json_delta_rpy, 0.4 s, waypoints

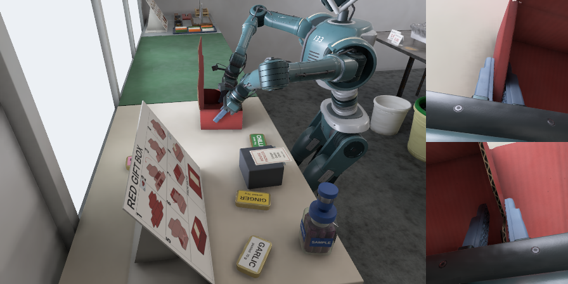R 505 -116 36, 38 3 -92, 7 -100 0, 23. L 510 123 55, 64 3 -77, 5 -100 0, 10. Base. Camera 437 1251 678, 7 -83 -55, -100 -7 -2

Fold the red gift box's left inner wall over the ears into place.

{"right": {"position": {"x": -15.4, "y": -13.5, "z": 77.4}, "rotation": {"roll": 0.1, "pitch": 0.0, "yaw": -0.1}, "grip": 0.26}, "left": {"position": {"x": 1.3, "y": 0.2, "z": -14.0}, "rotation": {"roll": 4.7, "pitch": -13.2, "yaw": -0.7}, "grip": 0.08}, "base": {"forward": -0.1, "left": 0.2, "turn_left": 0.0}}
